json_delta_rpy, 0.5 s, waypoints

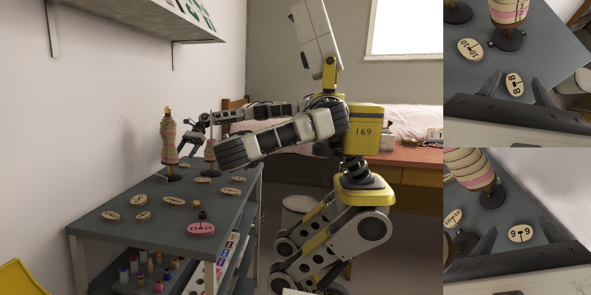R 655 -127 67, 29 64 -71, 91 -41 0, 88. L 358 -8 56, 54 -46 -71, -65 -76 0, 64. Base. Camera 128 1033 391, 27 -93 -23, -96 -28 0

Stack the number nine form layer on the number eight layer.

{"right": {"position": {"x": 0.0, "y": 0.1, "z": 0.0}}, "left": {"position": {"x": -1.3, "y": -1.6, "z": 11.5}, "rotation": {"roll": 0.3, "pitch": -0.2, "yaw": 30.0}}}
